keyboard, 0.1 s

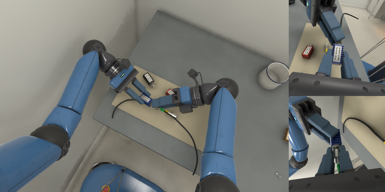R 46 758 218, -90 43 -7, 43 90 1, 17. L 0 768 245, 71 43 -56, -62 0 -78, 24. Base. Camera 871, 0 95 31, 100 0 0

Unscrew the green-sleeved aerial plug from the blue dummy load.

R> w1 i2 q1 l1 x17 L> x24
